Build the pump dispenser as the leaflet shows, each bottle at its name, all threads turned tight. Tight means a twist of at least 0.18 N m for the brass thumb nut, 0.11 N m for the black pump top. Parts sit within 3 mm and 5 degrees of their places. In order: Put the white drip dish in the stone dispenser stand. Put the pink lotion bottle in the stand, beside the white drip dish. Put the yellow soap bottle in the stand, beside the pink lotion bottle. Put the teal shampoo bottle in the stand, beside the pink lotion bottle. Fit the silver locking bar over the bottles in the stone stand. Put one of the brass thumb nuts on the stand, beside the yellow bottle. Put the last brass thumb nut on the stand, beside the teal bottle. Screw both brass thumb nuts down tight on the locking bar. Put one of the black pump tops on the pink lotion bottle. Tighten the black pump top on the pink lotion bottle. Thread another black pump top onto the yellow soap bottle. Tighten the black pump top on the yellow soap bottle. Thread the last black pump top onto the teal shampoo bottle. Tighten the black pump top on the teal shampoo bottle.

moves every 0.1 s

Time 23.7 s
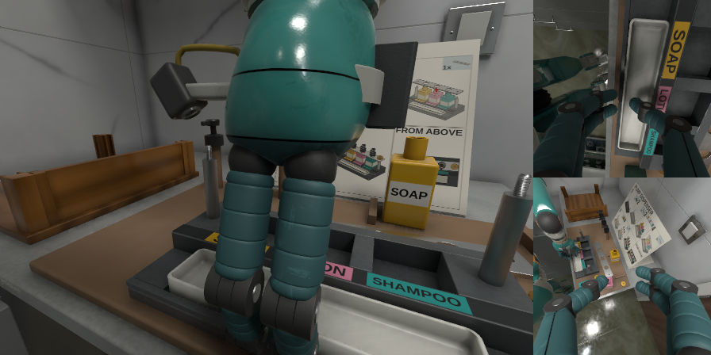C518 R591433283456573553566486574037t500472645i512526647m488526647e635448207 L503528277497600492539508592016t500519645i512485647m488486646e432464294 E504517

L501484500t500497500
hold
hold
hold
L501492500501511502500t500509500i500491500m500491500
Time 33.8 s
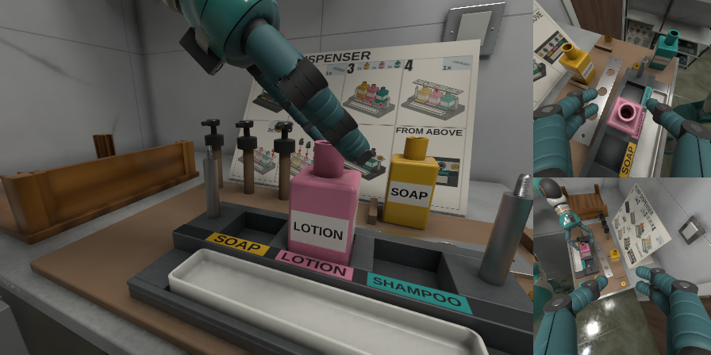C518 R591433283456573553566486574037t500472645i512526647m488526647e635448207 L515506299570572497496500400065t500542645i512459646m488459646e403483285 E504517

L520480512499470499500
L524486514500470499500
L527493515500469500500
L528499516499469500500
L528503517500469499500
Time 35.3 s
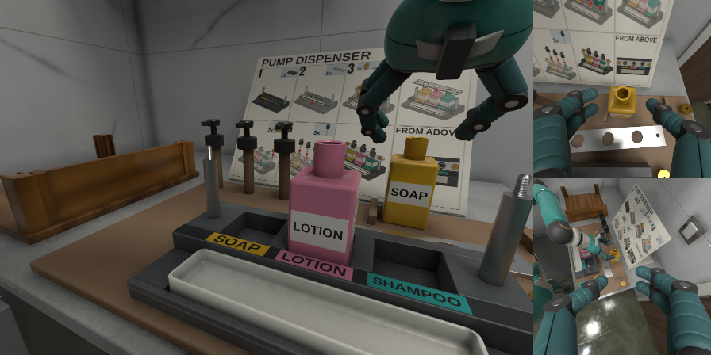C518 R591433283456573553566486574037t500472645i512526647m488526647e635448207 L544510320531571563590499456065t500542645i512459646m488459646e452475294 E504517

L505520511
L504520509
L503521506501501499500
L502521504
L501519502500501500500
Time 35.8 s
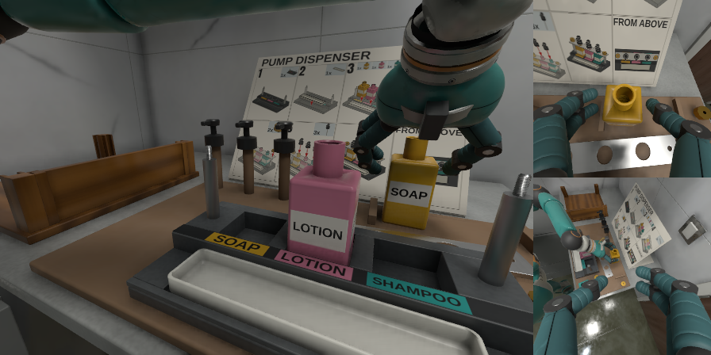C518 R591433283456573553566486574037t500472645i512526647m488526647e635448207 L545521324533571563589499455065t500542645i512459646m488459646e452481294 E504517

L501514501
L500508501
hold
hold
hold
Lt500491500i500508500m500509500
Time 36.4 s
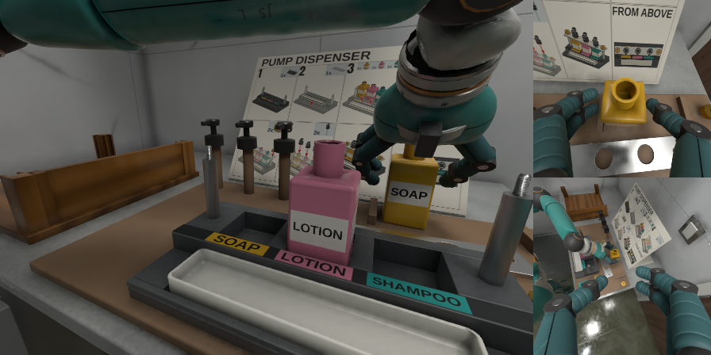C518 R591433283456573553566486574037t500472645i512526647m488526647e635448207 L546524324533571563589499454065t500542645i512459646m488459646e452483293 E504517

Lt500488500i500512500m500512500
Lt500492500i500508500m500507500
Lt500493499i500506500m500505500
Lt500485496i500511498m500511498
Lt500475492i500519495m500519495
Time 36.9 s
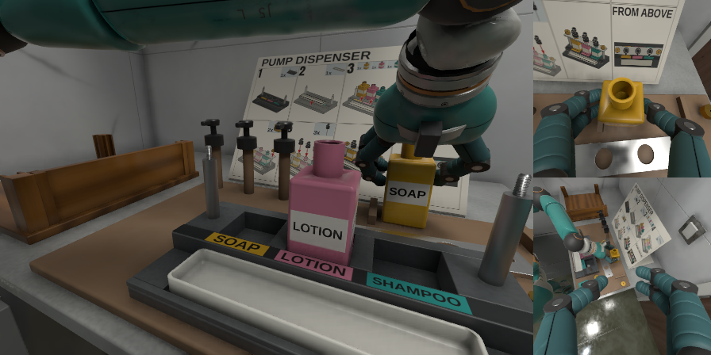C518 R591433283456573553566486574037t500472645i512526647m488526647e635448207 L546524324533571563589499454045t500531645i512468646m488469646e452483293 E504517

L500497500i500519495m500519495
L500493500500501500500i500519495m500519495
L497487499500504500500t500479494i500518496m500518496
L492482497500509500500t500480494i500517496m500517496
L484475494500515500500t500481495m500516497
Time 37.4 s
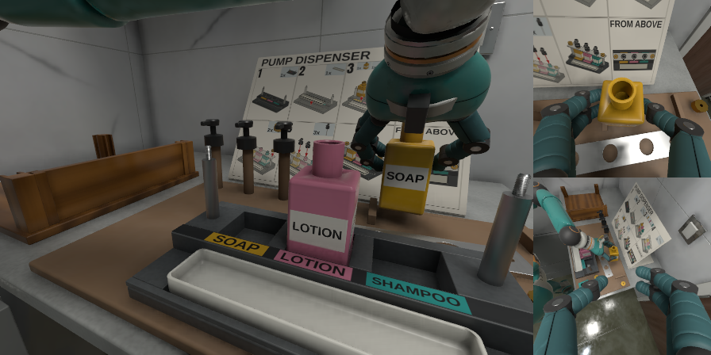C518 R591433283456573553566486574037t500472645i512526647m488526647e635448207 L543517323539571559584499446044t500530645i512469646m488469646e448480294 E504517

L476467492500521500500i500516497
L470464490500525500500t500482495i500515497m500515497
L467464489500526500500
L464466488500526500500i500514497m500514497
L463468487500527500500t500483496
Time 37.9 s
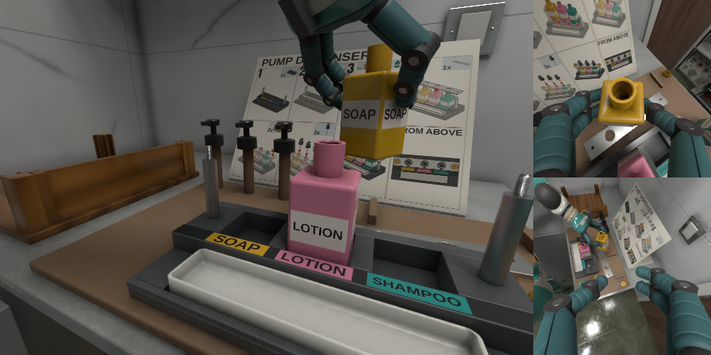C518 R591433283456572553566486574037t500472645i512526647m488526647e635448207 L526498316562570536551500414044t500531645i512469646m488469646e420470292 E504517

L461471487499527500500
L459475486499527500500
L457485485500527500500i500513497m500513497
L456498484500527500500t500484496
L461515486499527500500
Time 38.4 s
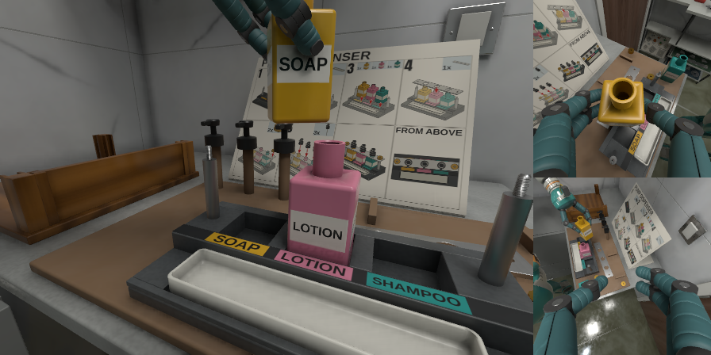C518 R591433283456572553566486574037t500472645i512526647m488526647e635448207 L504490307572570503504501400044t500531645i512469646m488469646e396469282 E504517

L470533490499527501500
L481543494499526501500
L490543497500524500500
L496537499500519500500
L499527500500514500500
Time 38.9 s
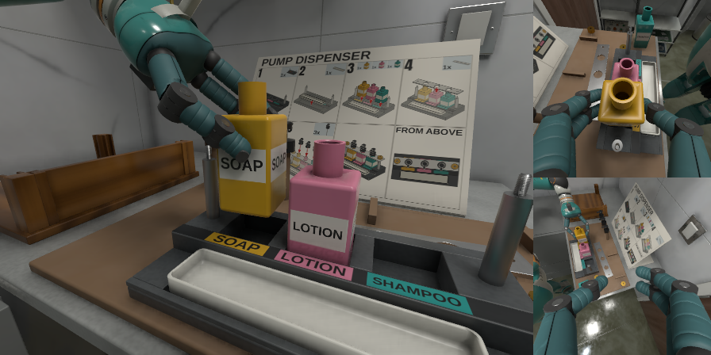C518 R591433283456573553566486574037t500472645i512526647m488526647e635448207 L496510304567569473463500407044t500531645i512469646m488469646e395485281 E504517

L500516500500508500500
L500507500500503501500
hold
hold
L500505500501500500500
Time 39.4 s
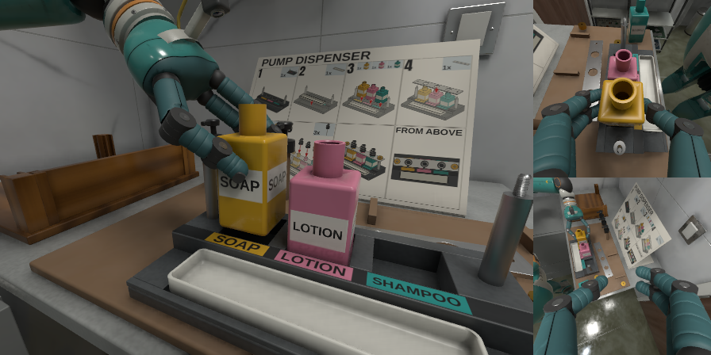C518 R591433283456573553566486574037t500472645i512526647m488526647e635448207 L496513304565570470458500409044t500531645i512469646m488469646e398487282 E504517

L500509501
L500512500501500500500
L500512500501499500500
L500511500
L500509500501500500500
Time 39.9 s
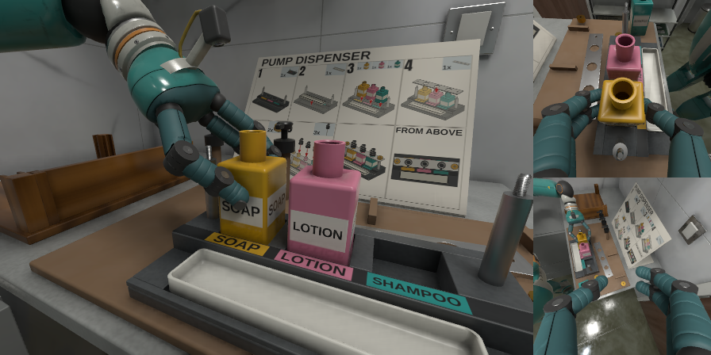C518 R591433283456573553566486574037t500472645i512526647m488526647e635448207 L496519304565570472459502409044t500531645i512469646m488469646e397490281 E504517

L500506500
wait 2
Lt500492499i500506499m500506499
Lt500501500i500501500m500501500
Lt500501500i500498500m500498500
Lt500502500i500497500m500497500
Lt500503500i500496500m500496500
Lt500508500i500492500m500492500
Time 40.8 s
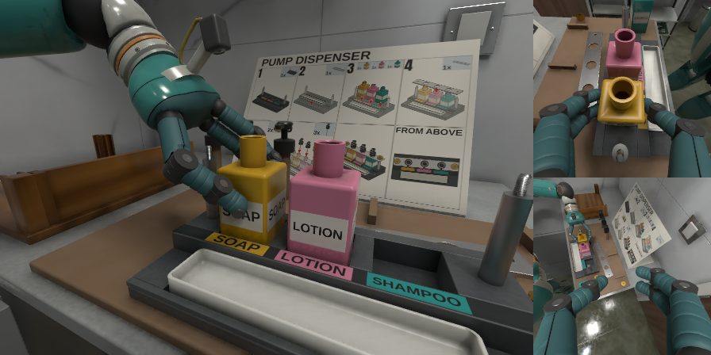C518 R591433283456573553566486574037t500472645i512526647m488526647e635448207 L496521304565570472458502409050t500534645i512466647m488466647e397491280 E504517

Lt500508500
hold
hold
hold
L500495500m500499500
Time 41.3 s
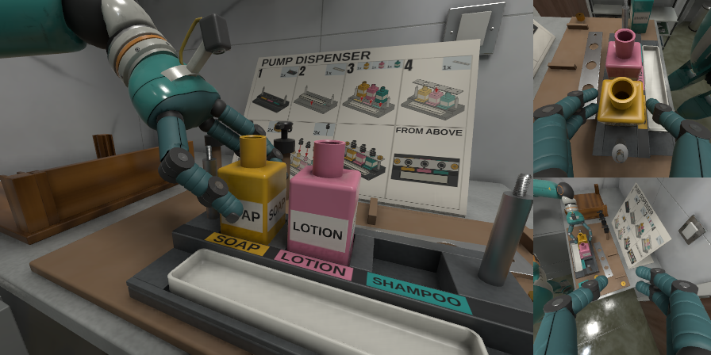C518 R591433283456573553566486574037t500472645i512526647m488526647e635448207 L496520304565570472458502409065t500542645i512460647m488460647e397491280 E504517

L500486500
L504474497500499500500
L511464493500498500500
L520462487500498500500e509479509
L530469480499498500500e515481511
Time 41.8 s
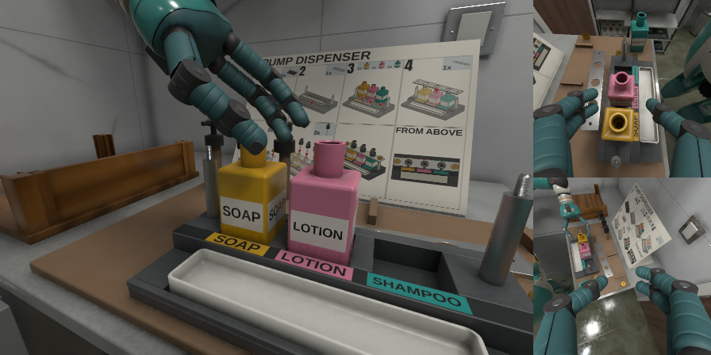C518 R591433283456573553566486574037t500472645i512526647m488526647e635448207 L501506301566571473460502408065t500542645i512459647m488459647e399483283 E504517

L537478475499498500500e521486513
L541486473e525490513
L542492471500498499500
L543497471500498499500
L543502471499498500500
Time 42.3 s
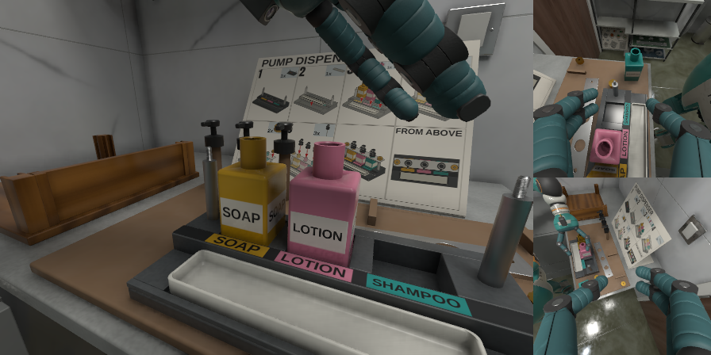C518 R591434283456573553566486574037t500472645i512526647m488526647e635448207 L525500285567570475464501407065t500542645i512459647m488459647e413478290 E504517

L543505471499498500500
L542508471500498500500
L541511472500498500500
L535514476500498500500
L527516481
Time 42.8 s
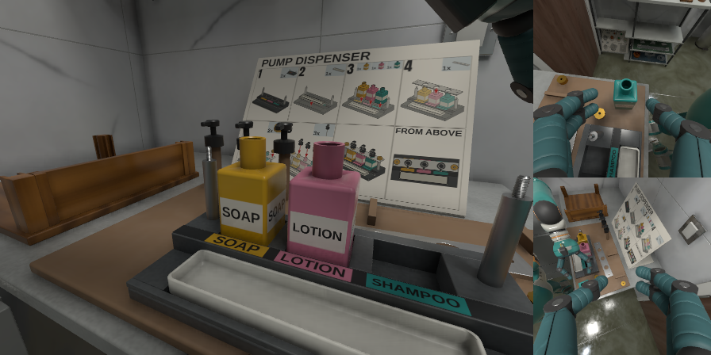C518 R591434283456573553566486574037t500472645i512526647m488526647e635448207 L546505271567571477467500406065t500542645i512459647m488459647e433478294 E504517

L517513488500499499500
L507506496e506500501
hold
L499500500
hold
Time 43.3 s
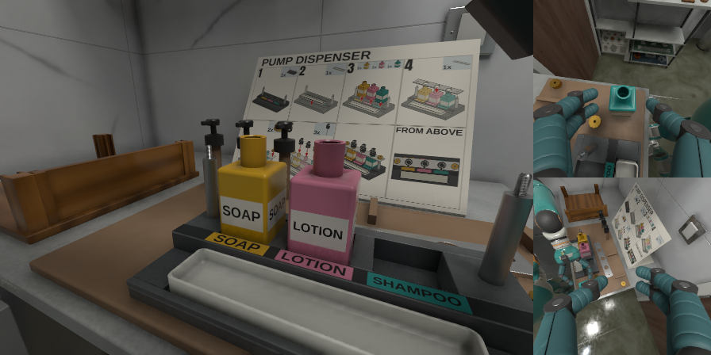C518 R591433283456573553566486574037t500472645i512526647m488526647e635448207 L549508268568570477468501405065t500542645i512459647m488459647e438478295 E504517

L504505499
L510515496
L513523494
L511526495
L507525497499500501500
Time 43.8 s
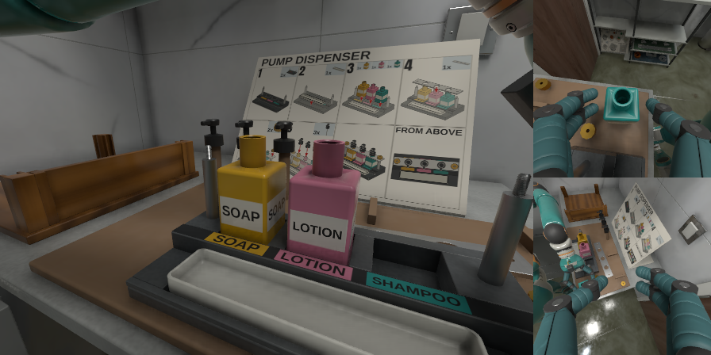C518 R591433283456573553566486574037t500472645i512526647m488526647e635448207 L554516266567570477468500405065t500542645i512459647m488459647e442483294 E504517

L504523498
L502517499
hold
L500501500
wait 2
Lt500492500i500508500m500508500
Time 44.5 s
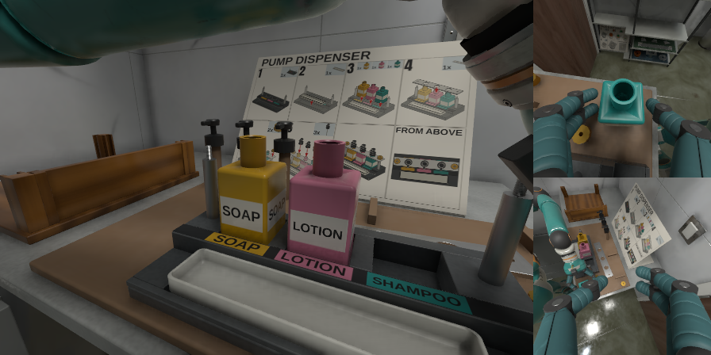C518 R591433283456573553566486574037t500472645i512526647m488526647e635448207 L555523266567570477468499405065t500542645i512459647m488459647e443487294 E504517

Lt500488500i500512500m500512500
Lt500489500m500512500
Lt500493499i500505499m500505499
Lt500485496i500511498m500511498
Lt500477493i500517496m500516496
L500497500t500479494i500516496
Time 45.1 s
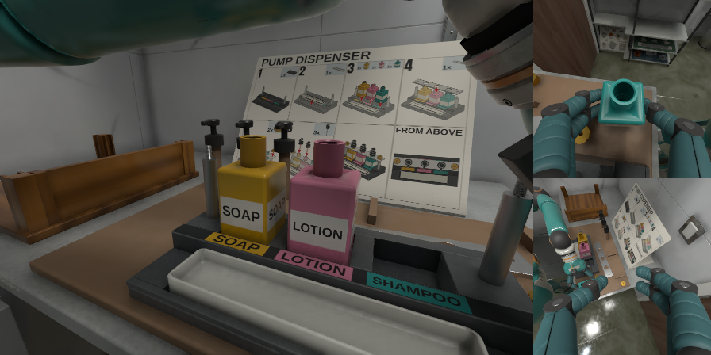C518 R591433283456573553566486574037t500472645i512526647m488526647e635448207 L555523266567570477468499405045t500531645i512469646m488469646e443487294 E504517

L500493500t500479494i500517496m500517496
L499487501t500481494i500516496m500516496
L497481503t500482495i500515497m500515497
L493472506500501500500t500483495
L488463511i500514497m500514497
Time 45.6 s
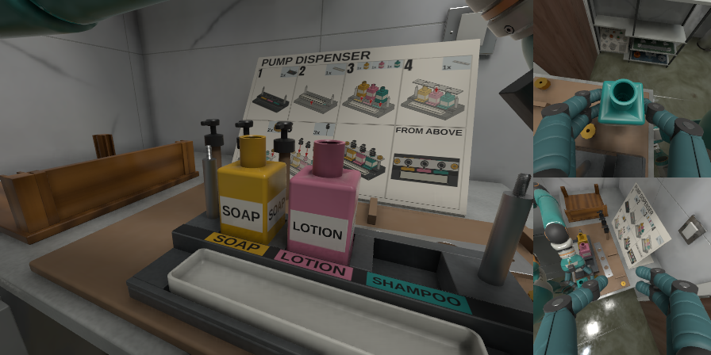C518 R591433283456573553566486574037t500472645i512526647m488526647e635448207 L554514267567570476467499406044t500531645i512469646m488469646e442482294 E504517

L483457515500502500500t500484496
L479456518500502500500
L476458521500502500500
L474462524500502500500i500513497m500513497
L470472527500502500500
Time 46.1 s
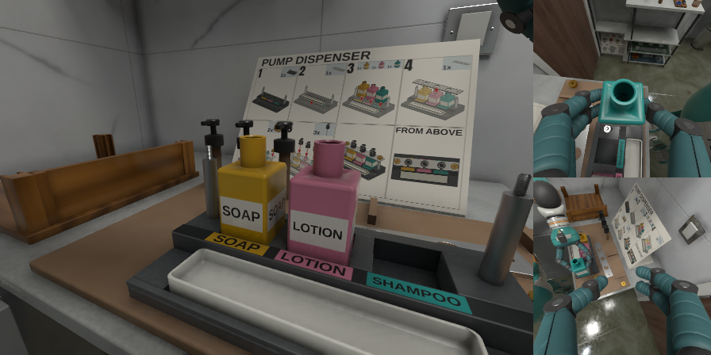C518 R591433283456573553566486574037t500472645i512526647m488526647e635448207 L542492278566571474464500407044t500531645i512469646m488469646e432472295 E504517

L466487530499502500500
L469508527499503500500
L478530520500503500500
L487544512
L493546506500502501500e491524495
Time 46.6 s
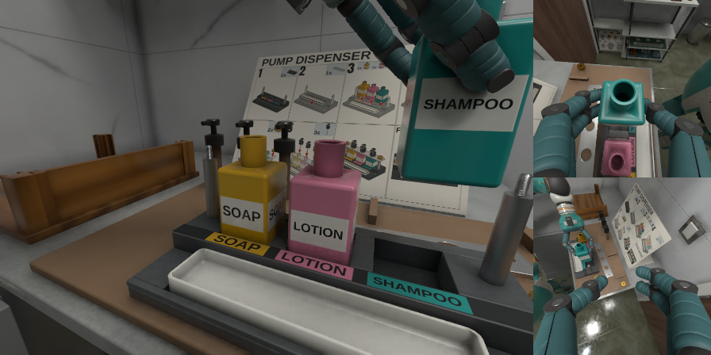C518 R591433283456573553566486574037t500472645i512526647m488526647e635448207 L528499290565570471460499408044t500531645i512469646m488469646e420480292 E504517

L497539502e495518496
L499528501
L500518500
hold
L500501500
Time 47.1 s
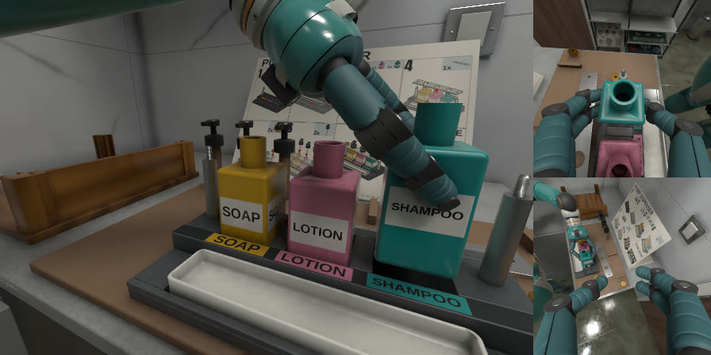C518 R591434283456573553566486574037t500472645i512526647m488526647e635448207 L527513290564571470459499409044t500531645i512469646m488469646e419487291 E504517

hold
hold
L500505500
L500510499
L501512499500501500500
L501512500
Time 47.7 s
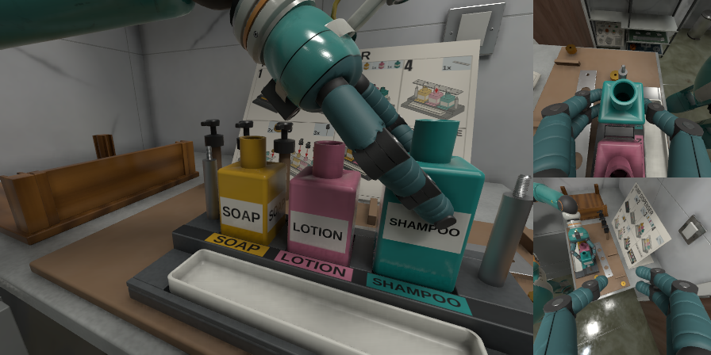C518 R591434283456573553566486574037t500472645i512526647m488526647e635448207 L527516290564571470458499409044t500531645i512469646m488469646e419488290 E504517

L500513500
L499511500
L500506500501500500500
hold
hold
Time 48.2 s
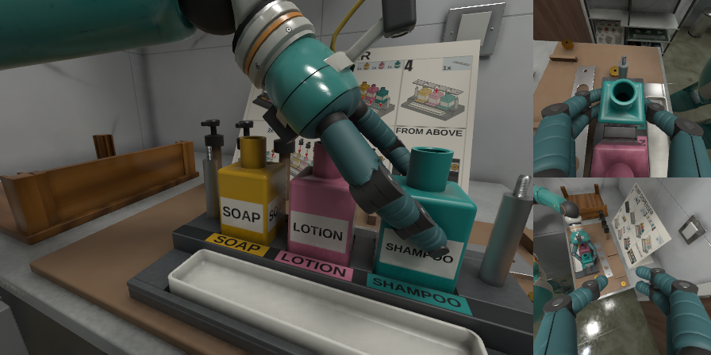C518 R591434283456573553566486574037t500472645i512526647m488526647e635448207 L527520290564571470458500409046t500532645i512469647m488469647e419491290 E504517

hold
Lt500492498i500507499m500507499
Lt500499500i500501500m500501500
Lt500501500i500498500m500498500
Lt500502500i500497500m500497500
Lt500503500i500496500m500496500
Lt500509500i500493500m500493500
Li500493500m500493500
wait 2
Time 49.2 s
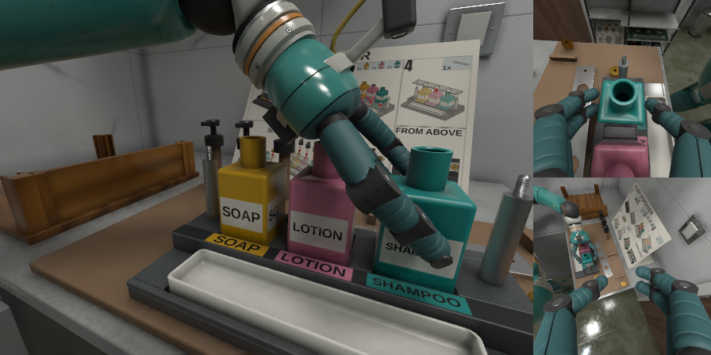C518 R591433283456573553566486574037t500472645i512526647m488526647e635448207 L527521290564571470458500409063t500541645i512460647m488460647e419491290 E504517

hold
L499496500
L498489501
L496481502
L492475504
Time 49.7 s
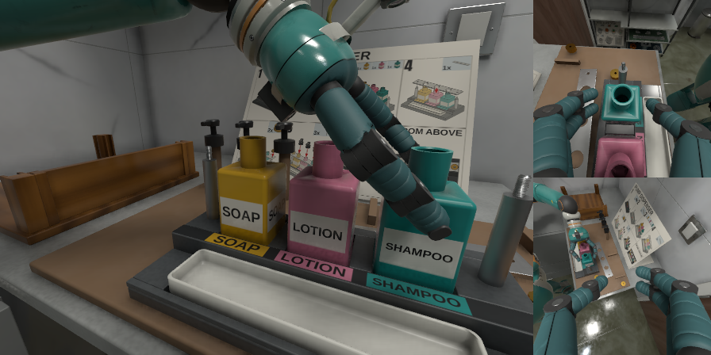C518 R591433283456573553566486574037t500472645i512526647m488526647e635448207 L526516291564571470458500409065t500542645i512460647m488459647e418488290 E504517

L489472505
L487474506
L490481504
L495491502
hold
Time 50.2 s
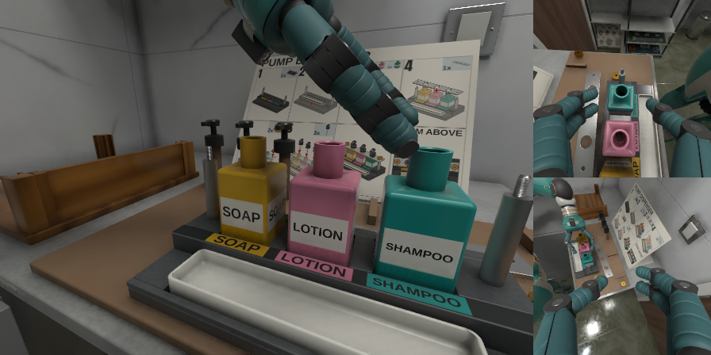C518 R591434283456573553566486574037t500472645i512526647m488526647e635448207 L521505293564571470458500409065t500542645i512459647m488459647e415483290 E504517

hold
hold
L506490507504503505500t500491500i500508500m500508500
L512482515509507511500t500488500i500512500m500512500
L520490524514510515500t500488500i500512500m500512500
L525507531517511517500t500499500i500501500m500501500
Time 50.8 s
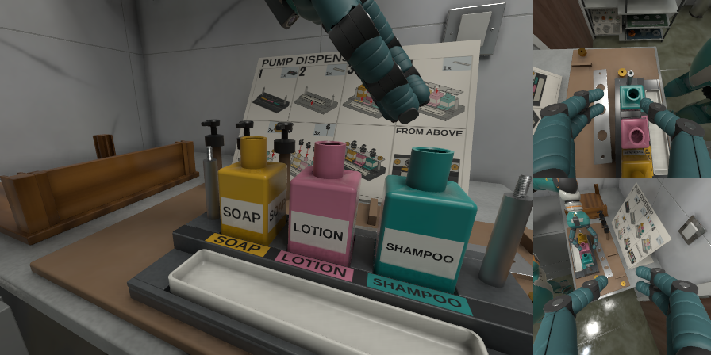C518 R591433283456573553566486574037t500472645i512526647m488526647e635448207 L526501299551582474450505414045t500532645i512469647m488469647e427473294 E504517

L525519532519511518500t500492499i500506499m500506499
L522528529520511517500t500497500i500504500m500504500
L518535523520512515500t500493499i500505499m500506499
L514538517520512513500t500485495i500513497m500513497
L509534510518509510500t500498500i500502500m500502500
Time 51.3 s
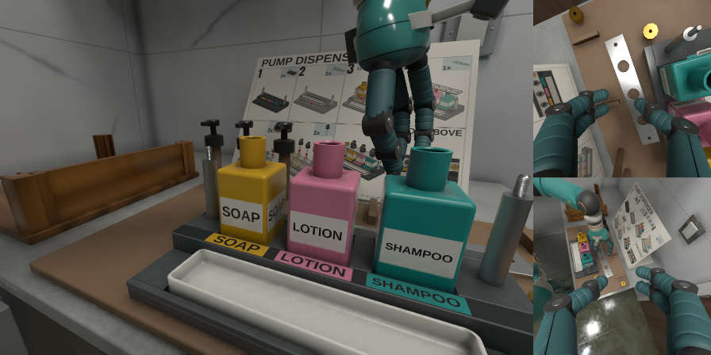C518 R591434283456573553566486574037t500472645i512526647m488526647e635448207 L536515313523597496431513429034t500525645i512474646m488474646e453467294 E504517

L505526505514507507500t500493498i500506499m500506499
L501515501t500508503i500495502m500495502
L500505500502501501500t500506502
Li500496501
L500500500
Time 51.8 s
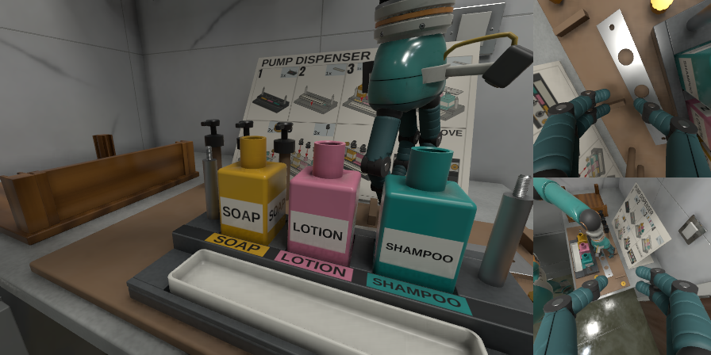C518 R591433283456573553566486574037t500472645i512526647m488526647e635448207 L537524315515598510424518437032t500525645i512475647m488476647e456467293 E504517

L500502499
L501512499
L501523499
L500525499
L500519500
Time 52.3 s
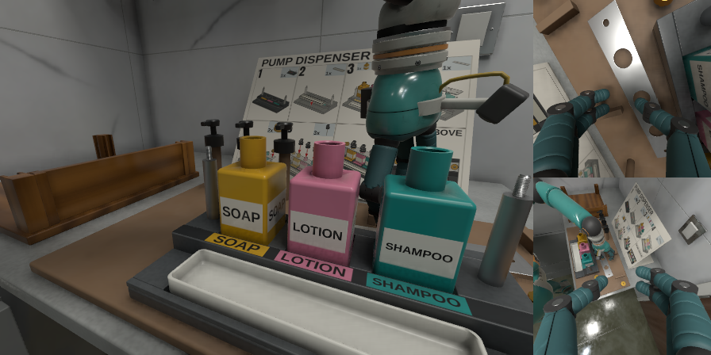C518 R591434283456573553566486574037t500472645i512526647m488526647e635448207 L538531315515598510424518437034t500526645i512475646m488475647e456472293 E504517

L501510500
L502504500
L504501501
L506500503
L507499503
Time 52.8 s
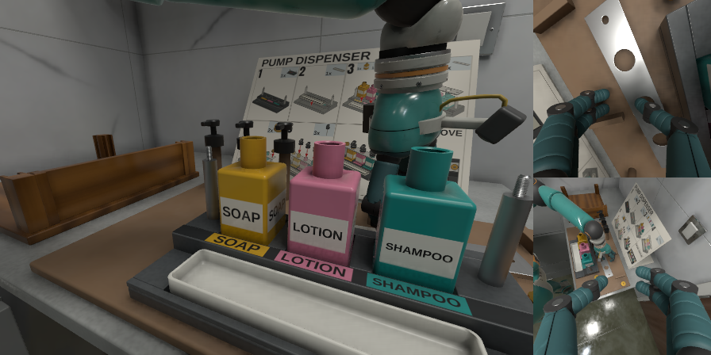C518 R591433283456573553566486574037t500472645i512526647m488526647e635448207 L539535315515598510424518437034t500526645i512475646m488475647e458473293 E504517

L507500503
L508500502
L508500503
L508500503
L507500503501500500500t500499500
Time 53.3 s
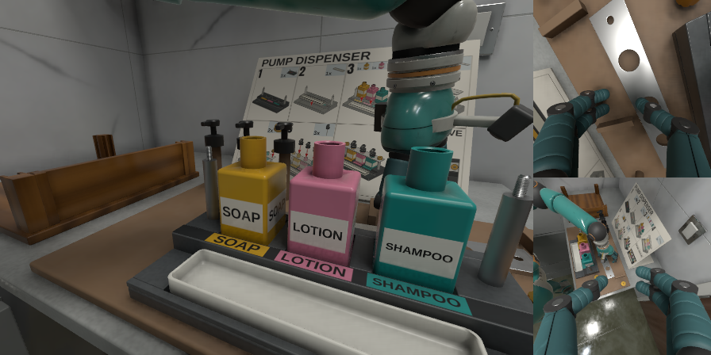C518 R591434283456573553566486574037t500472645i512526647m488526647e635448207 L543534317515598510424517437035t500527646i512475646m488475647e463473292 E504517

L503499502
L500498501
L499492500499497501500t500498500
L499486499498492502500t500499500
L497482495495480504500
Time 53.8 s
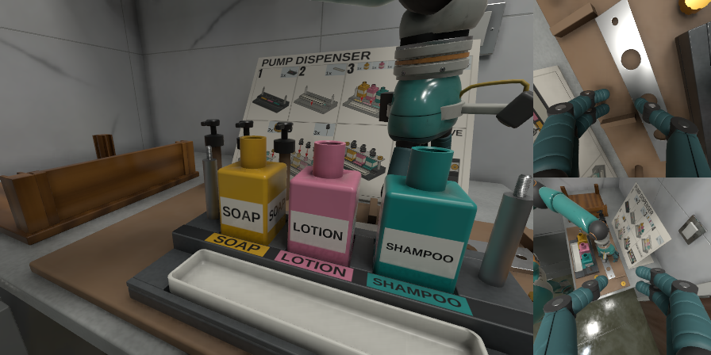C518 R591433283456573553566486574037t500472645i512526647m488526647e635448207 L544531317512599510427516433033t500525646i512475646m488475647e465471291 E504517

L495482491492470506500t500501500
L493487489492469506500
L492494489493474505500
L494498493495485502500
hold
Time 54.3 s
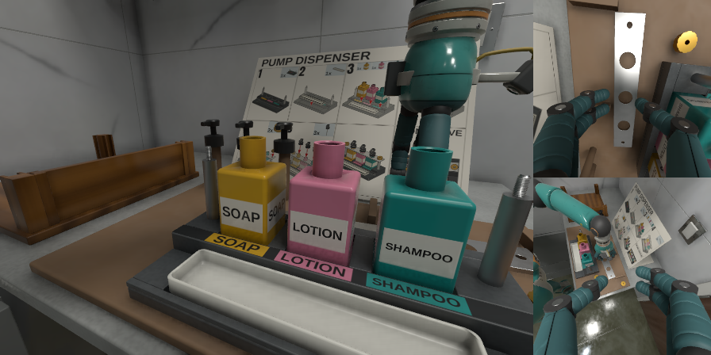C518 R591434283456573553566486574037t500472645i512526647m488526647e635448207 L540525312501600500464500407034t500526646i512475646m488475647e468467290 E504517

hold
hold
L499513498
L498524497
L498526498
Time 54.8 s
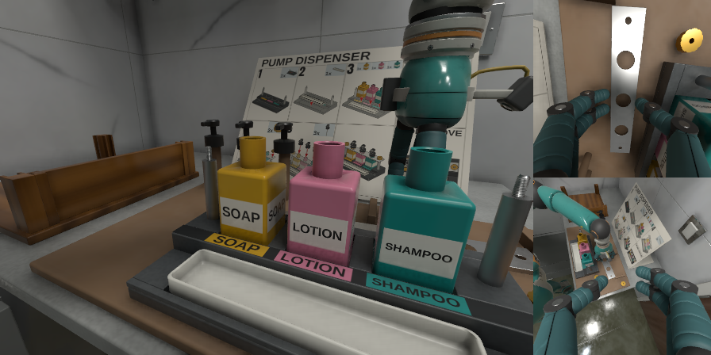C518 R591434283456573553566486574037t500472645i512526647m488526647e635448207 L539530311501600499465500406034t500526646i512475646m488475647e467470290 E504517

L499520499
L500512499
L500504500
hold
hold
Lt500496500i500499500
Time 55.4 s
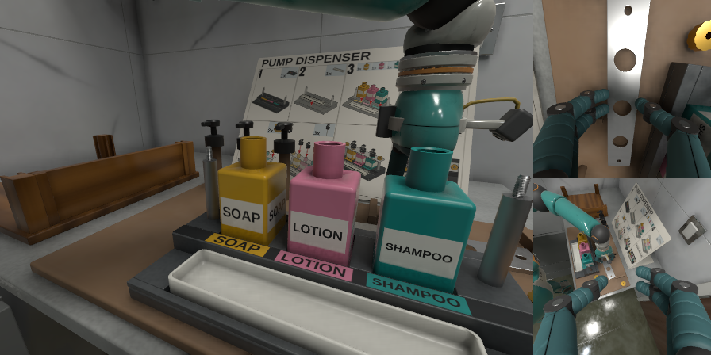C518 R591434283456573553566486574037t500472645i512526647m488526647e635448207 L539536311502600500465500406034t500526645i512475646m488475647e467473290 E504517

Lt500495500
hold
Lt500495500
Lt500494500
hold
Lt500493500
Lt500493499
Lt500492499
Lt500492499
hold
Lt500492499
Lt500491498
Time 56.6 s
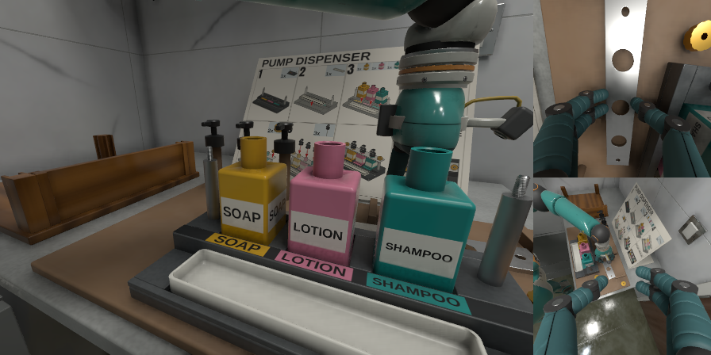C518 R591434283456573553566486574037t500472645i512526647m488526647e635448207 L539535311501600499465499406028t500518646i512474646m488474647e467473290 E504517

Lt500492499
Lt500493498i500503500m500505499
Lt500483493i500511497m500513496
Lt500475487i500518494m500520493
Lt500472485i500519494m500521493
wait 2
L500500503
L499496504
L498488504
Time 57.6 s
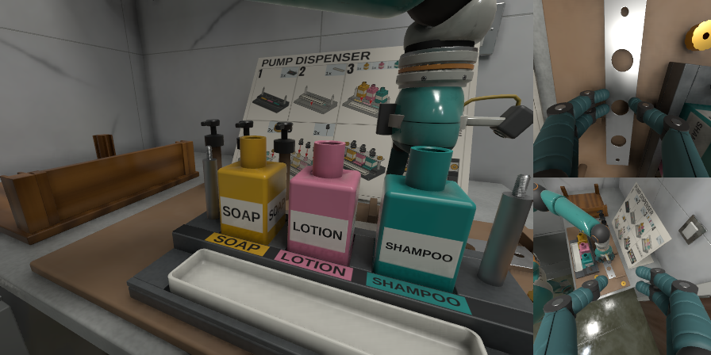C518 R591434283456573553566486574037t500472645i512526647m488526647e635448207 L539535311501600499465500406025t500517646i512475647m488475647e467473290 E504517

L497480503500500500500
L495471502
L494464501500501500500
L495461499
L495462497499501501500
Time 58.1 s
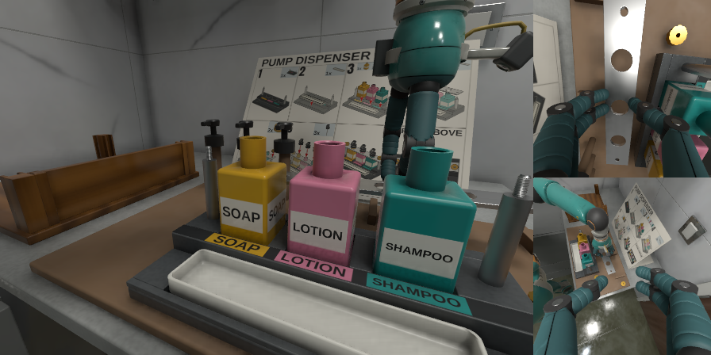C518 R591433283456573553566486574037t500472645i512526647m488526647e635448207 L537519312502600500464500407025t500517646i512474647m488474647e464464291 E504517

L494462495499502500500
L492463493
L488464491500501500500
L484467488
L480473484500501500500
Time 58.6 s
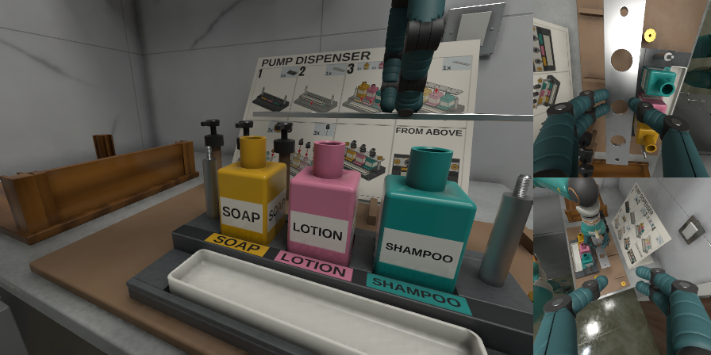C518 R591433283456573553566486574037t500472645i512526647m488526647e635448207 L531499307501600499461500408025t500517646i512474647m488474647e459453291 E504517

L476482481500502500500
L473496480499502500500
L473508481499502500500
L478513484
L485514489
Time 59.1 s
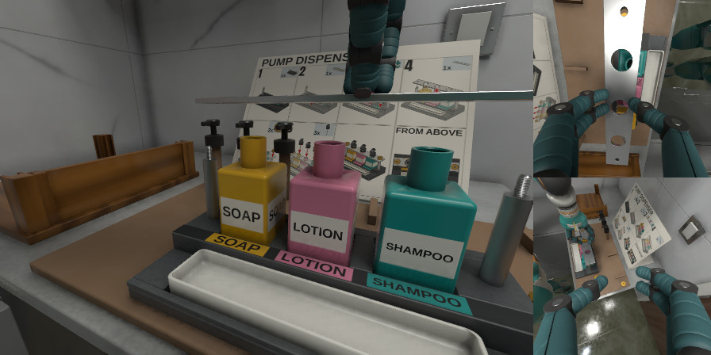C518 R591433283456573553566486574037t500472645i512526647m488526647e635448207 L518497297502600499458500409025t500517646i512474647m488474647e444453293 E504517

L493514495
L498512498
L500506500
L500502500
hold
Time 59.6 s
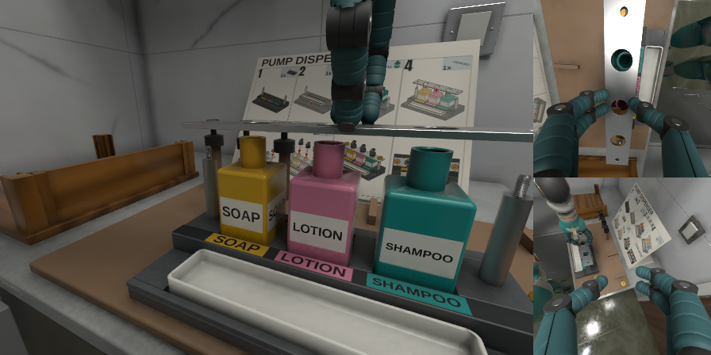C518 R591433283456573553566486574037t500472645i512526647m488526647e635448207 L516502296502600499458500409025t500517646i512474647m488474647e441456293 E504517

hold
L499503499501501500500
L499506498
L499508498501501500500
L499508499502501500500
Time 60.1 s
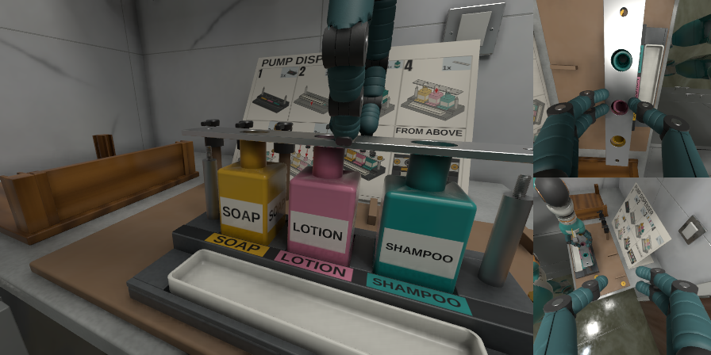C518 R591433283456573553566486574037t500472645i512526647m488526647e635448207 L515505295502600501457501410025t500516645i512474647m488474647e441457293 E504517

L499506500
hold
hold
hold
L500497501e499494499
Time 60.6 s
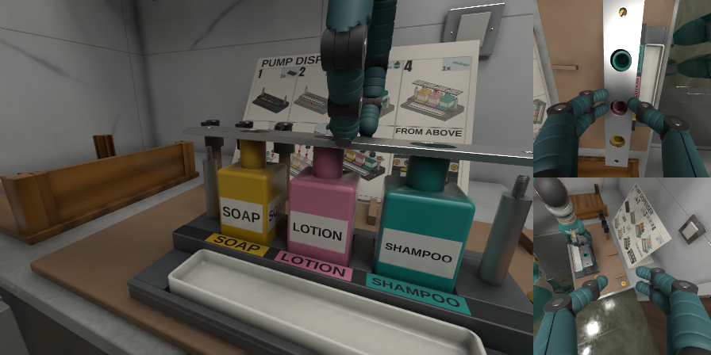C518 R591434283456573553566486574037t500472645i512526647m488526647e635448207 L515505295502600501457502410025t500516645i512473647m488473647e440457294 E504517

L500489501
L500491501
L500499499
L500503499
hold
